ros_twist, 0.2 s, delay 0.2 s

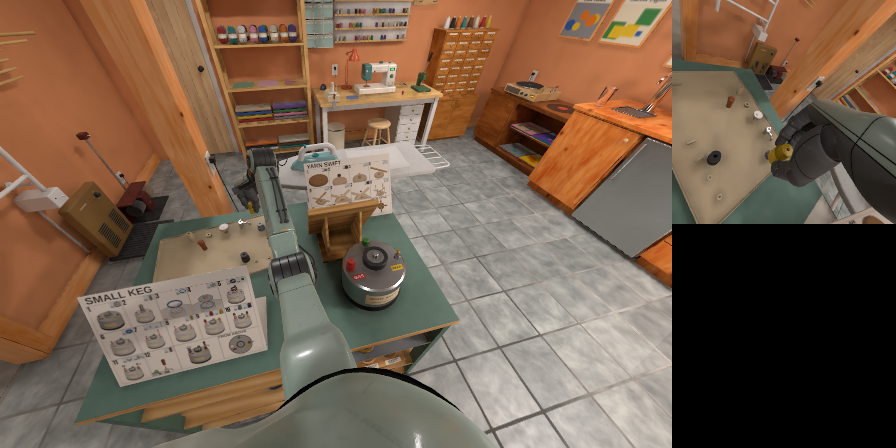R 611 562 247, 0 0 -100, 36 93 0, 22, tips 20 35 149, 30 77 150, 8 75 150, -13 52 68. Base. Head 21 45. Camera 106 30 817, 66 25 -71, 36 -93 0

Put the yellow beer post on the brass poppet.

twist: {linear: {x: 0.007, y: -0.045, z: 0.205}, angular: {x: 0.00, y: 0.02, z: -0.30}}
gripper: {position: 0.007}
thumb: {thumb_x: 0.000, thumb_y: 0.000, thumb_z: 0.000}
index: {index_x: 0.000, index_y: 0.000, index_z: 0.000}
middle: {middle_x: 0.000, middle_y: 0.000, middle_z: 0.000}
ring: {ring_x: 0.000, ring_y: 0.000, ring_z: 0.000}
cmd_vel: {linear: {x: 0.000, y: 0.000}, angular: {z: 0.00}}
head: {pan: 0.00, tilt: 0.00}
